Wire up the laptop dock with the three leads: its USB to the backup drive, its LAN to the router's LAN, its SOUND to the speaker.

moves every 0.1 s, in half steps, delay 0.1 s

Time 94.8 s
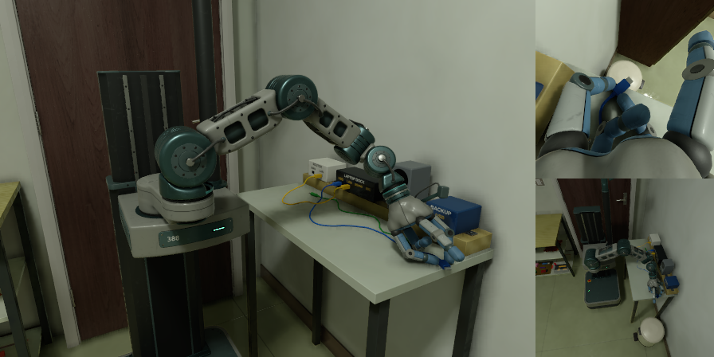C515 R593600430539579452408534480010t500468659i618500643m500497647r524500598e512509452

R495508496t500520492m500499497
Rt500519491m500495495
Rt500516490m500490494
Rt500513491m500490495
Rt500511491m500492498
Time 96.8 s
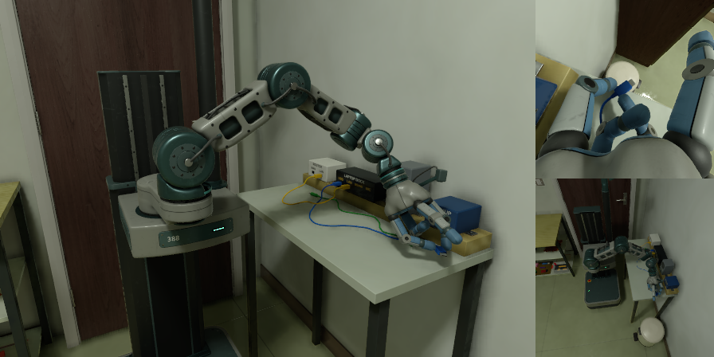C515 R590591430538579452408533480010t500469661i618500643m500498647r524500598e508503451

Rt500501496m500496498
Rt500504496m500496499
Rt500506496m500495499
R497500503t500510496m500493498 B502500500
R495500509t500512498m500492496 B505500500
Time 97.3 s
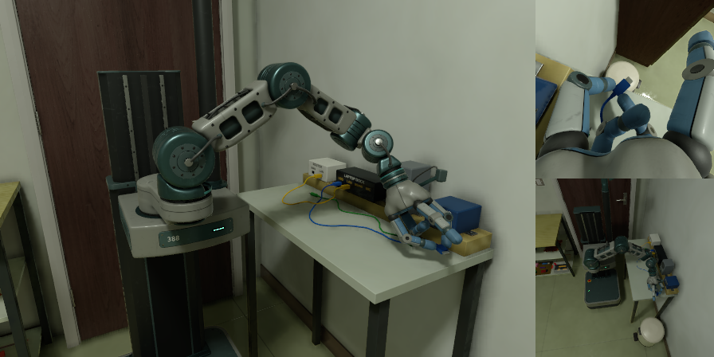C515 R590591430538579452408533480011t500467656i618500643m500497648r524500598e508502451

R493500515t500515499m500490493 B508500500
R489500520 B510500500
R488498523 B512500500
R488500523 B514500500
R487500525e490504511 B514500500
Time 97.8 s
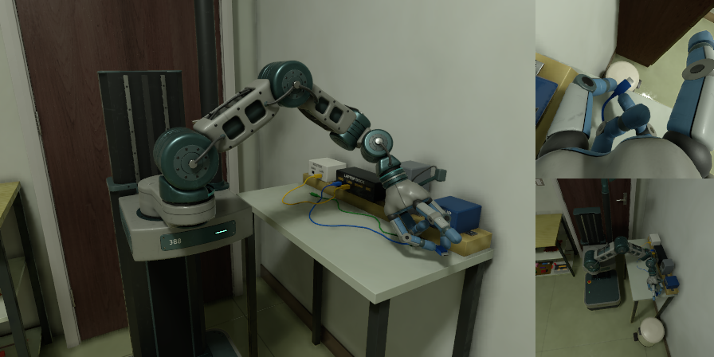C515 R590591430538579452408533480009t500469659i618500643m500497649r524500598e509502449

R487500525 B513500499
R486500523 B512500499
R490500518 B511500500
R494500513 B508500500
R496498507 B504500500
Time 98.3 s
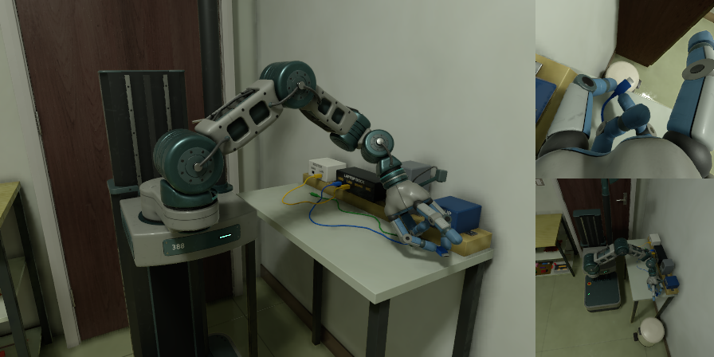C515 R590591429538579452408533481009t500469660i618500643m500497649r524500598e510502445

hold
R499500502
hold
hold
hold
R499500502500494500500
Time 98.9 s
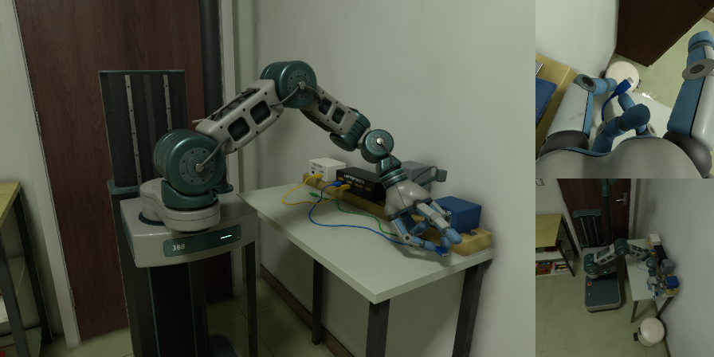C515 R590591430538579452408533481009t500469660i618500643m500497649r524500598e510502446

R499498502500488500500
R501496504501478498500
R502496507501470498500
R500496506501466498500
R499494508501464498500
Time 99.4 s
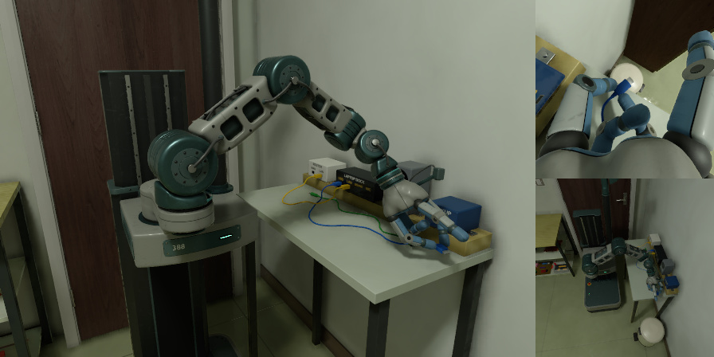C515 R590590431547579460413533465009t500469660i618500643m500497649r524500598e507500443

R501492509501462498500
R502490507501462498500
R502490507501462498500
R502488507503462499500
R502488507502462501500
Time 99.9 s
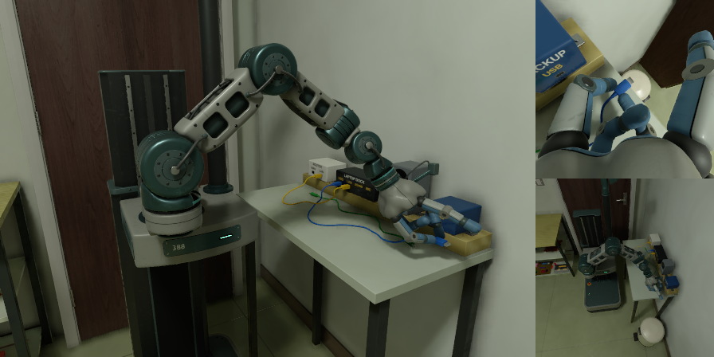C515 R591588434559578480433535435009t500469660i618500643m500497649r524500598e498494433

R503486505502464501500
R501488504503464499500
R502488507503462499500
R502488507503462499500
R503488505503462499500
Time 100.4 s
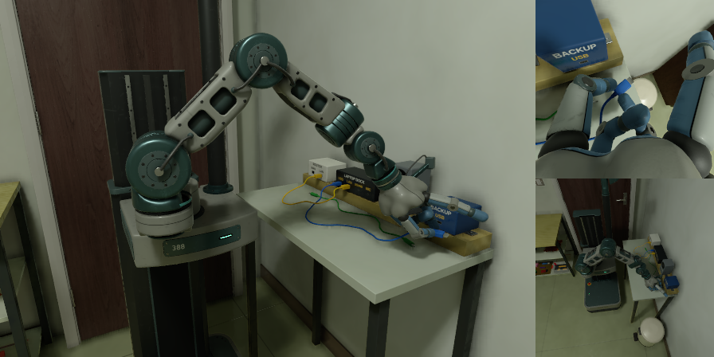C515 R592585436563578499455535418009t500469660i618500643m500497649r524500598e495491426

R502490507503462499500
R503492505503462499500
R503494505503462499500
R503494505503464499500
R502496507502464501500
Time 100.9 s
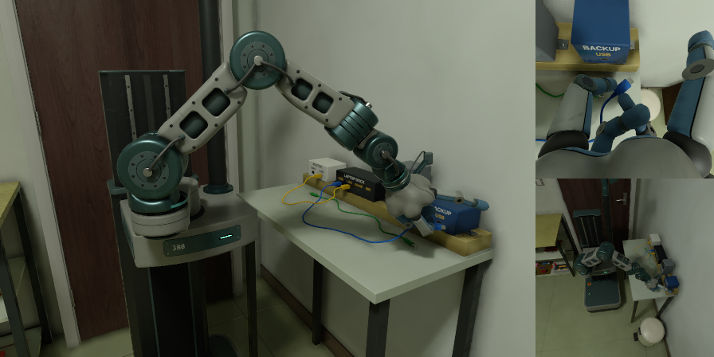C515 R592582439560577524489537408009t500469660i618500643m500497649r524500598e495491416

R502498507502462501500
R502502507502462501500
R504502506503462499500
R504506508502462501500
R504508508504462501500
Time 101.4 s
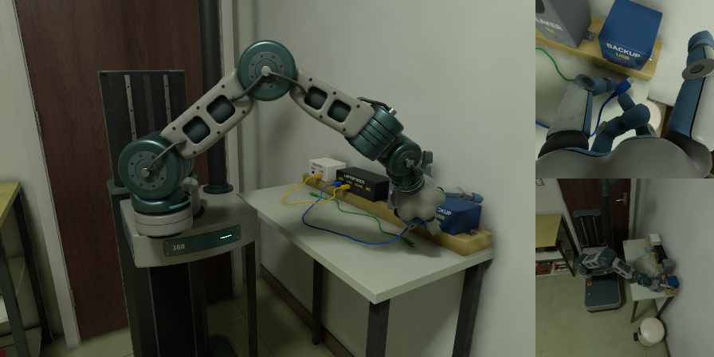C515 R593583441549576541518538409009t500469660i618500643m500497649r524500598e500495410

R504510508504462501500
R506510506502464501500
R508512509502464501500
R510514509502464501500e551550485
R511514510502466501500e556554489
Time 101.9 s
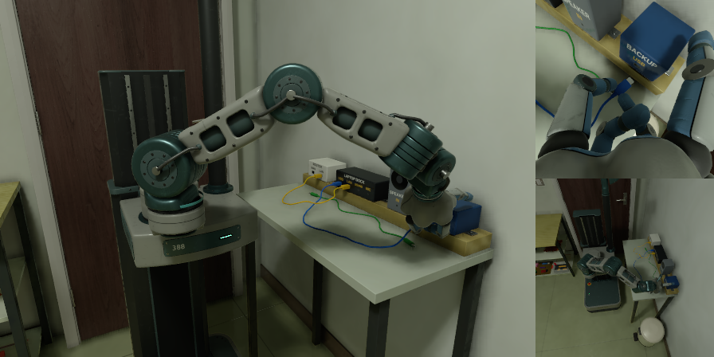C515 R594586444530576558550539423009t500469660i618500643m500497649r524500598e513507404

R514512509502470501500
R514508509502480501500
R510504508502490501500
R505500504500496500500
hold
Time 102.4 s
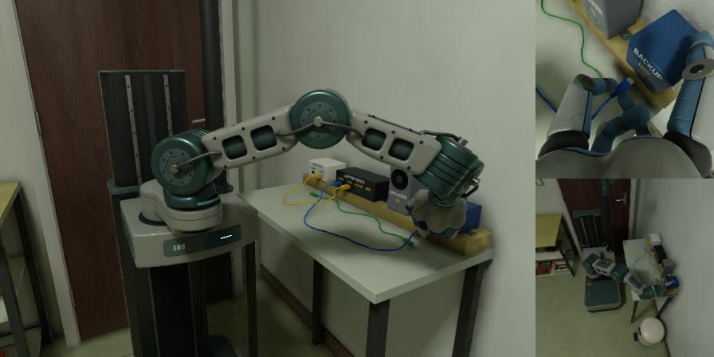C515 R597587446520575563561540432009t500469660i618500643m500497649r524500598e523515404

hold
hold
R504498501494502498500
R507494504489506496500
R510490509483508494500
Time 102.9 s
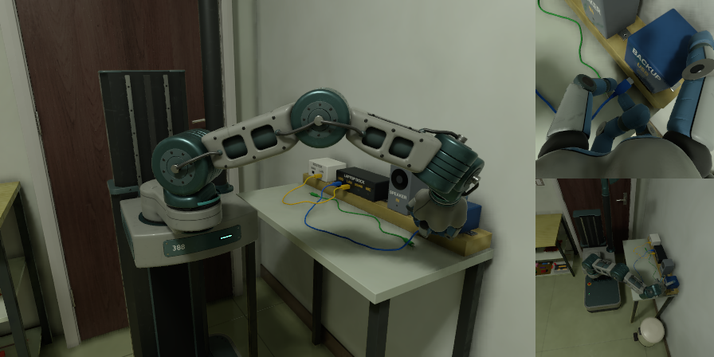C515 R598587446522578559561537429009t500469660i618500643m500497649r524500598e521513405

R511490510480508491500
R514492509485506493500
R513494506492504497500
R511498504496502499500
R507500504
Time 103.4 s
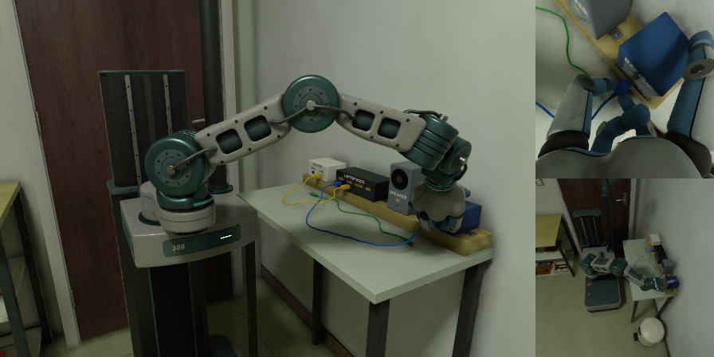C515 R601586448527582549559527423009t500469660i618500643m500497649r524500598e519509410

R503500503
hold
Rt500501497m500497495
Rt500501495
Rt500501494
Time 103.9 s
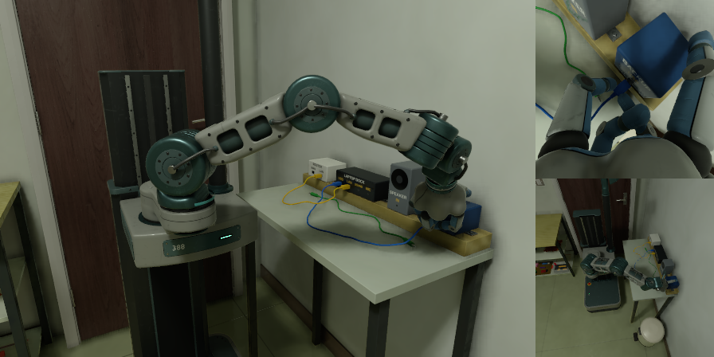C515 R601586448528582549559526423011t500467659i618500643m500497647r524500598e519509410

Rt500506493m500494493
Rt500509495m500493493
Rt500512499m500491493
hold
hold
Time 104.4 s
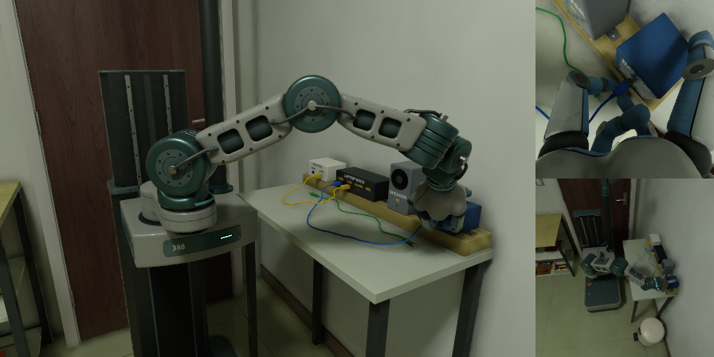C515 R601586448528582549559526423009t500467656i618500643m500496644r524500598e519509411

hold
hold
R498500499
R496500499502500501500
R496504499506498500500
R499506497511494499500
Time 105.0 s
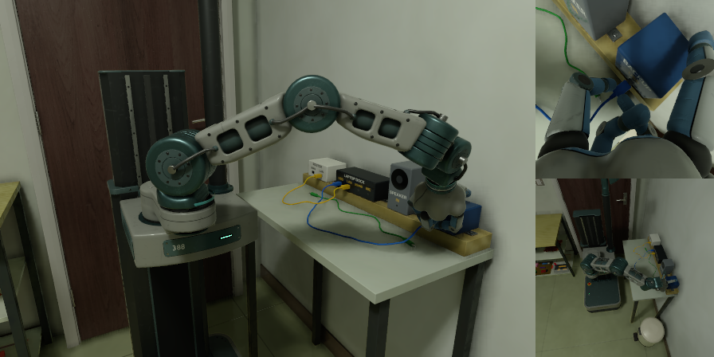C515 R601586448527582551559528424009t500468657i618500643m500496645r524500598e519509410

R501508498513494500500
R500506500511496499500
hold
R498500499503498499500
hold
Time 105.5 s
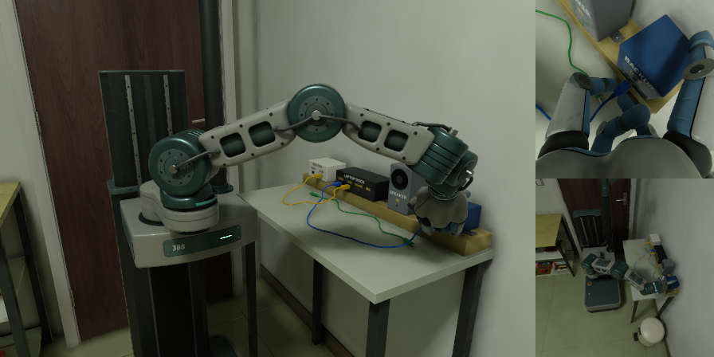C515 R601587448526578558562532428009t500468657i618500643m500496645r524500598e521513407

R500500500
hold
R502498501
R504498501
R508500503
R509500505
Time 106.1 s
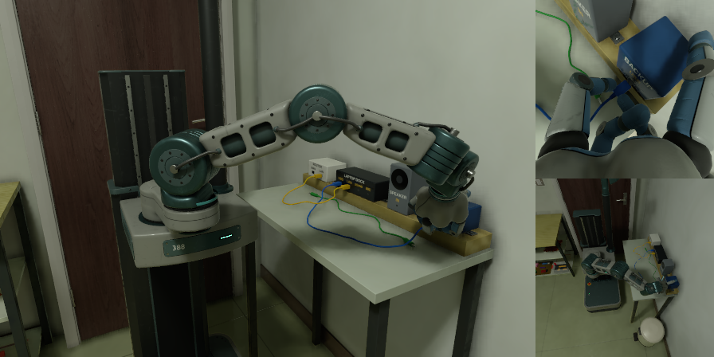C515 R601587448526577558562533429009t500468657i618500643m500496645r524500598e522513407

hold
Rt500502500m500498500
Rt500504501m500497501
Rt500506500m500495500
Rt500509499m500495500
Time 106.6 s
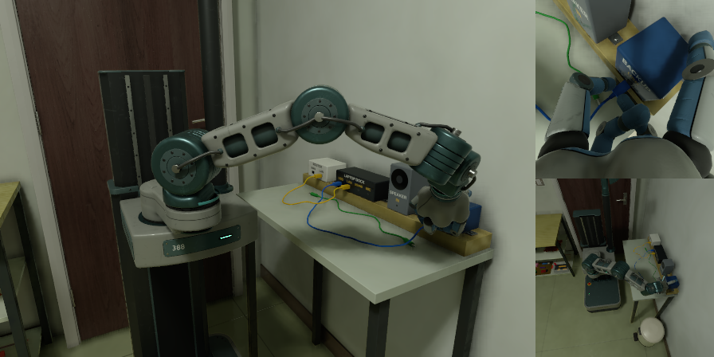C515 R602587448526577558562533429010t500466659i618500643m500495646r524500598e522513407

Rt500515497m500495498
Rt500521496m500495497
Rt500522494m500495494
Rt500526491m500496494
Rt500530486
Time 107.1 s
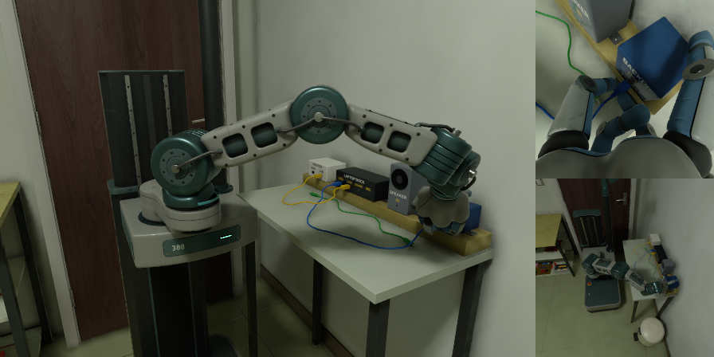C515 R601587448526577558562533429008t500470661i618500643m500498648r524500598e522513407

Rt500531484m500491491
Rt500530484m500486488
hold
hold
hold
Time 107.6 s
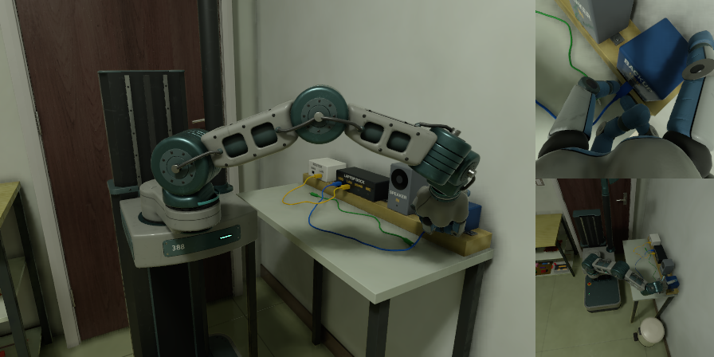C515 R601587449525577558563533429008t500475659i618500643m500502648r524500598e522513407

R508500503
R507498504
R508496509
R509496511
R515498513
R516498514
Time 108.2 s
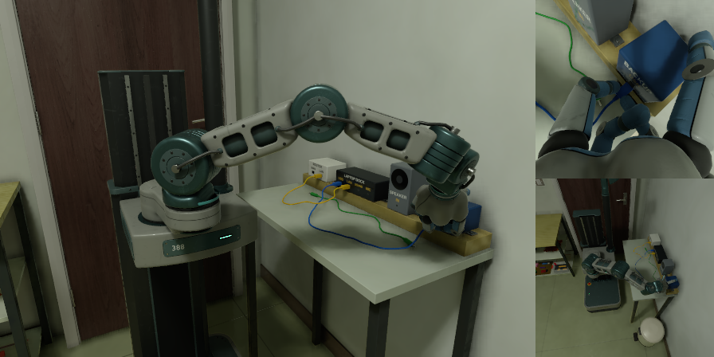C515 R601586449525578558562533429008t500476659i618500643m500502647r524500598e523513408

R519500513t500504497m500492499
R519500513t500506495
Rt500510493
R509500511t500517491m500492498
Rt500524489m500491497
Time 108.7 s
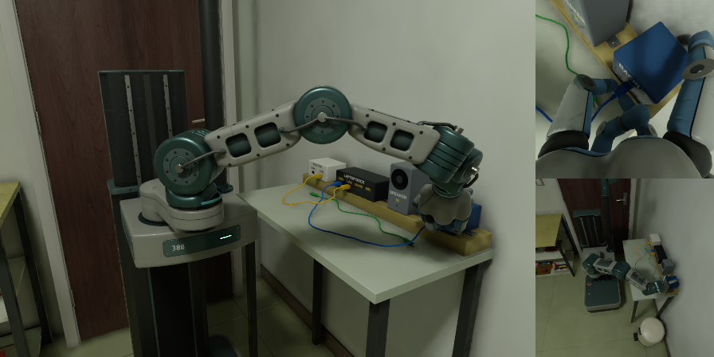C515 R603586450526578558562533429009t500471658i618500643m500499648r524500598e524513409

Rt500526490m500490496
R507502511
R504502508
R503502505
R499502502t500511496m500492493
R498504499t500516494m500490491
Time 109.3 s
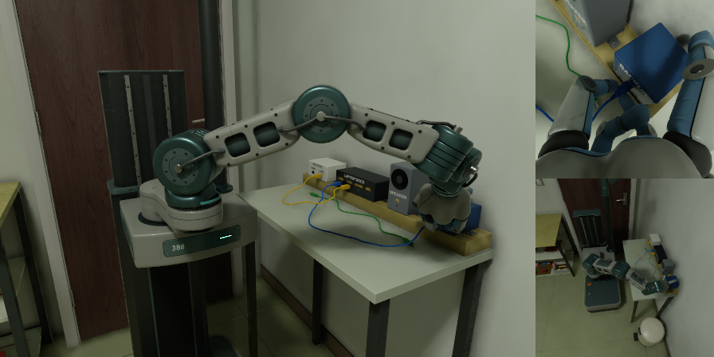C515 R603586450526577558562533429009t500472660i618500643m500500650r524500598e523513408

R498504499t500521491m500488490
Rt500526488m500485488
R499500497t500529485m500485488
Rt500530484
Rt500501498m500493496
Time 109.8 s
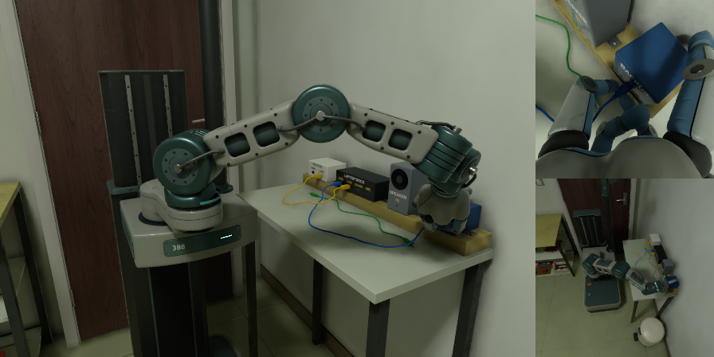C515 R603586450526577558562533429008t500473659i618500643m500501648r524500598e523513408

Rt500485498m500488493
Rt500489496
R498500499500500500500t500489495m500487491
R497498503t500485499m500488490
R498500506t500491503m500491492
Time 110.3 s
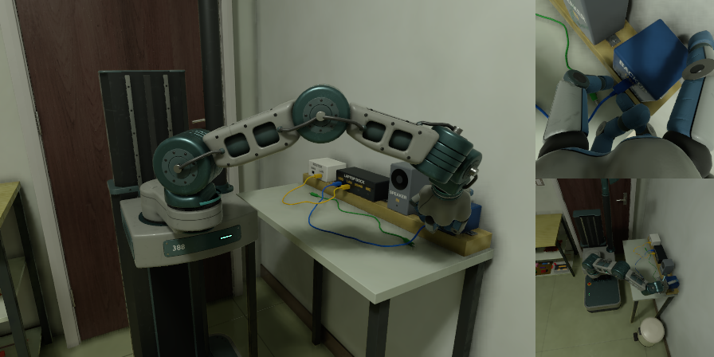C515 R603586448526577558561533428013t500459655i618500643m500492644r524500598e523513408

Rt500496504m500496495
R497498508t500502502m500500498
Rt500502501m500505501
Rm500508504
Rm500510507
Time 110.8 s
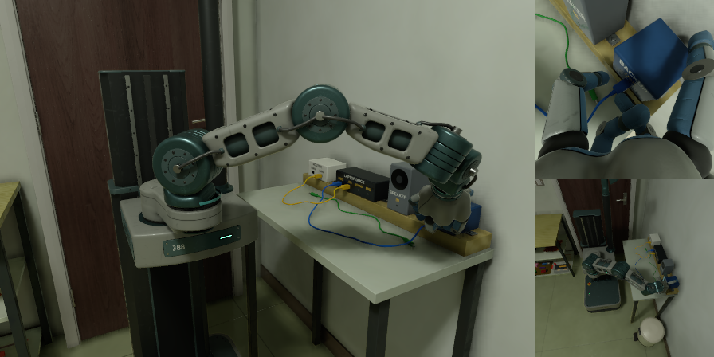C515 R603586448526577558561533428020t500453659i618500643m500492642r524500598e523513408

Rm500509508
Rm500504505
R500498500m500498501
R497490497t500502499m500494497e495502496
R492480491500502500500m500494496
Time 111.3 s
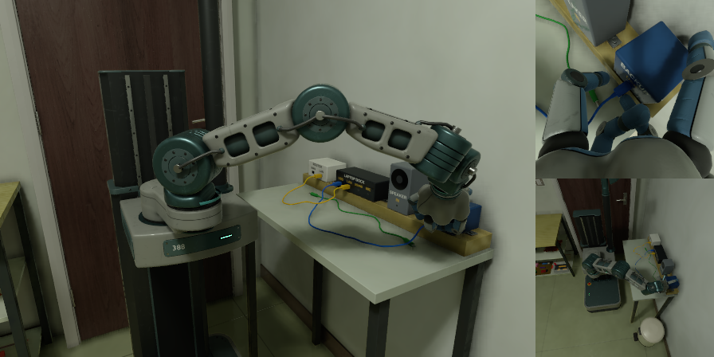C515 R602586449526577558562533428028t500454659i618500643m500500649r524500598e522513408

R485470489500508500500m500490492
R482468492502514501500t500501500m500495495
R480476497502524501500t500501500m500499499
R480488504502532501500
R479498512503536499500m500502502
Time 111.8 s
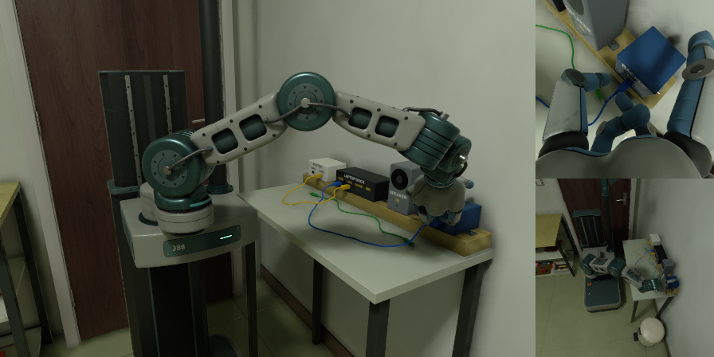C515 R599580448533577554551534421018t500456658i618500643m500493643r524500598e512504408

R480504515503538499500
R480508515503538499500
R480508515503538499500
R482508515503538499500
R482508515503538499500
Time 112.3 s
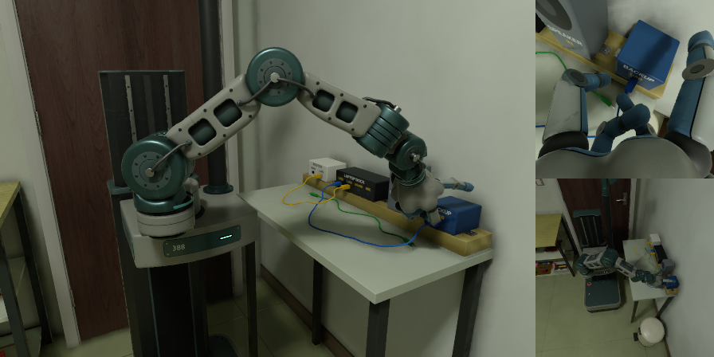C515 R594581451551575542522536409019t500456658i618500643m500494645r524500598e500496415

R482508515501538498500
R482510515501538498500e470488541
R484510516501536498500e476494541
R485510514503536499500e479496539
R485508512501538498500
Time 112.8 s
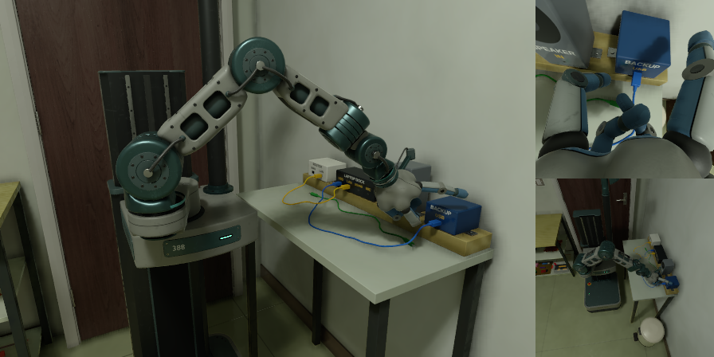C515 R590584454563574524491538408019t500456658i618500643m500494645r524500598e492492425

R485510512501538498500
R486510510501538498500
R487512508501538498500
R489512507499538497500
R489512507499538497500
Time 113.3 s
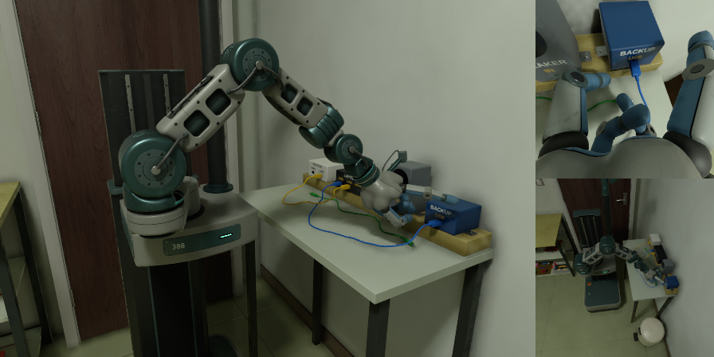C515 R587586456569572502461540417019t500456658i618500643m500494645r524500598e491493437

R490512505499538497500
R491514501499538496500
R492518499499538497500
R494520500501538498500
R496522499499536497500
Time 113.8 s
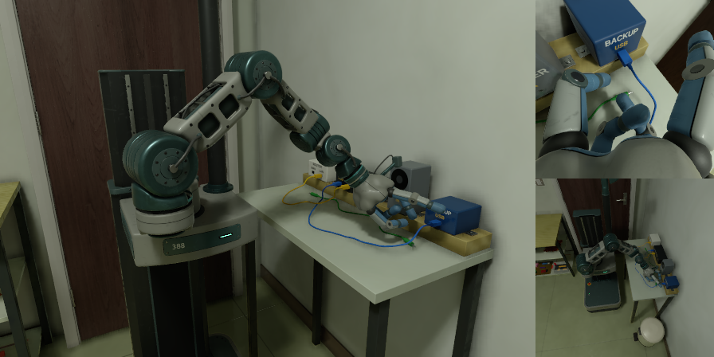C515 R584590456567571478436541435019t500456658i618500643m500494645r524500598e493499448

R497524497499530497500e516542535
R499522497499522497500e507542523
R499518497498512499500e502534513
R500510500500504500500e501516504
R500504500500502500500e501506503
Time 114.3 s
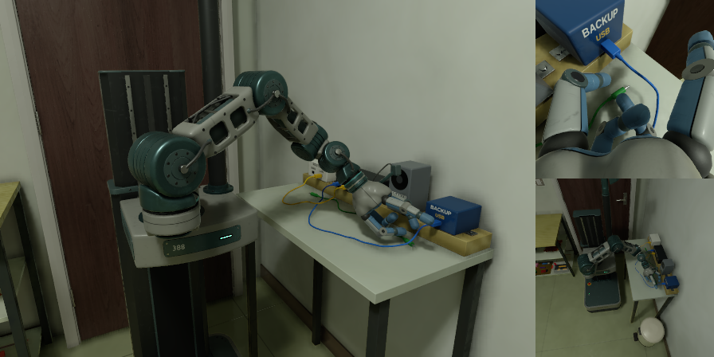C515 R584595455563569465425542449019t500456658i618500643m500494645r524500598e496507454

Re496504499
hold
hold
Rt500499499m500499498
hold
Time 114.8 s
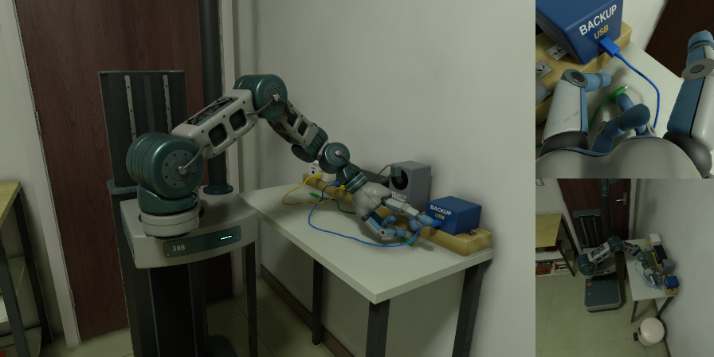C515 R584595455562569464425542449019t500455657i618500643m500493643r524500598e495508454

hold
Rt500499500
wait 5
R500506500
R501514498
R501522498e501522503
R499526497e497526501
R498522499
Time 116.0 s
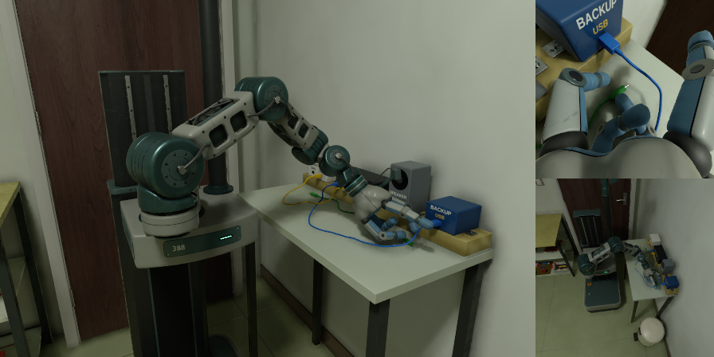C515 R584598455562569464424542450019t500455657i618500643m500493643r524500598e496510454

R500514500
R500508500
hold
R500502500498500499500
Rr499500501
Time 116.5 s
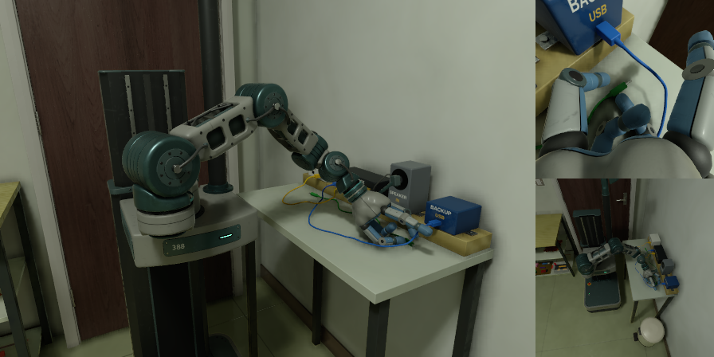C515 R584601455562570464425542450019t500455657i618500643m500493643r524500598e496513455

hold
Rt500511500r498500502
Rt500517501r498500503
Rt500517500
Rt500512500r498500504
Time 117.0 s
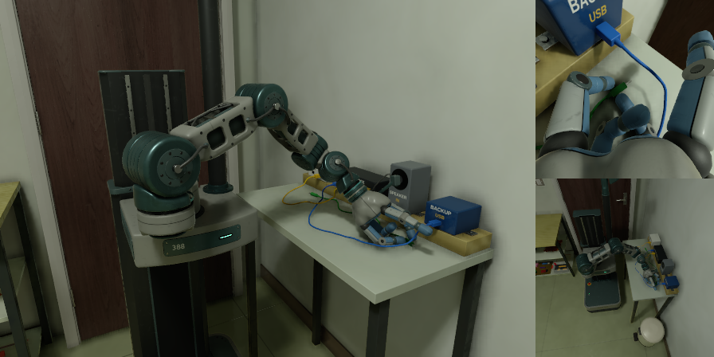C515 R584601455563569464425542450007t500467658i618500643m500493643r523500598e496513455

R500504500t500511498
Rt500514497m500499500
Rt500517495r500500501
Rt500518494m500496499r501500499
Rt500519491m500494496r502500497
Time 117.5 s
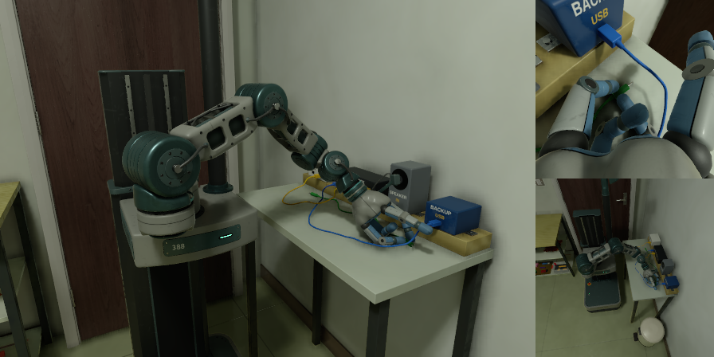C515 R584601455563569464425543449002t500475659i618500643m500496645r522500601e496513455

Rt500519489m500491494
Rt500518489m500488491
hold
Rt500501499m500494495
Rt500502499m500492493
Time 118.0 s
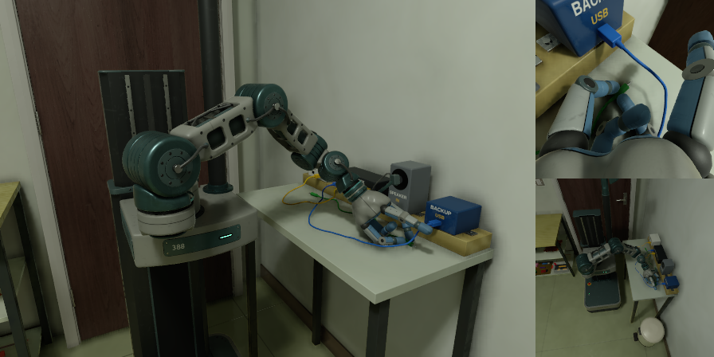C515 R584601455563569464425542449002t500474658i618500643m500495645r524500598e496513455

R499502497t500504499m500491492
R498498499t500509498m500491491
R500494500t500512496m500491491
R500492500t500516495m500492493
R499494502
